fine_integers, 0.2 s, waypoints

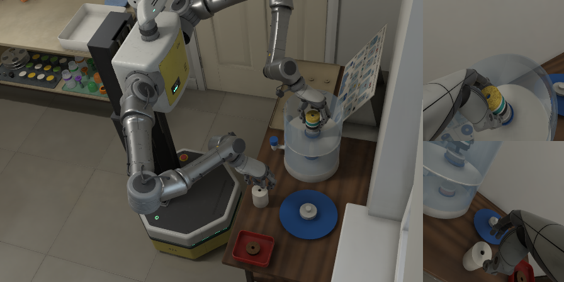R 513 -278 886, 3 0 -100, 100 0 3, 58, tips 13 14 134, 25 87 136, 6 87 136, -11 43 71. L 657 -41 991, 2 -16 -99, -100 0 -2, 42, tips 14 -21 134, 26 -79 135, 7 -79 135, -11 -47 60. Base. Camera 866 -1249 2382, -30 57 -76, 94 32 -13
51347,-27823,88643,22025,22107,258,5752,1252,1359,13391,2545,8720,13566,619,8743,13586,-1087,4312,7119,65686,-4122,99142,21473,-21534,1971,4227,1366,-2066,13409,2606,-7934,13521,727,-7891,13534,-1116,-4706,6040,0,0,0

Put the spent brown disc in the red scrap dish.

51321,-27834,88652,22021,22104,248,5756,1285,1364,13395,2544,8736,13567,616,8698,13586,-1089,4312,7129,65708,-4126,98542,21472,-21524,1983,2737,1261,-3326,13194,2468,-7361,13423,693,-7341,13356,-1114,-4645,6030,-1,3,-2
